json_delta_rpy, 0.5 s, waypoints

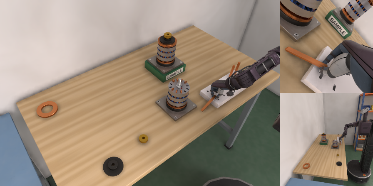R 428 -95 45, 0 0 -100, 100 7 0, 1, tips 13 30 105, 13 49 106, 6 37 58, -8 34 52, -18 33 47. Base. Camera 19 681 891, 56 -42 -72, -60 -80 0

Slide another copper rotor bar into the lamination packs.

{"arm": {"position": {"x": -0.4, "y": 4.9, "z": 9.3}, "grip": 0.00, "thumb": {"thumb_x": 0.0, "thumb_y": 7.0, "thumb_z": -2.2}, "index": {"index_x": 1.2, "index_y": -7.6, "index_z": -2.2}, "middle": {"middle_x": 0.0, "middle_y": 0.0, "middle_z": -2.3}, "ring": {"ring_x": 0.0, "ring_y": 1.0, "ring_z": -2.4}, "little": {"little_x": -0.1, "little_y": 1.0, "little_z": -2.3}}, "base": {"forward": -0.1, "left": 0.1, "turn_left": 0.0}}
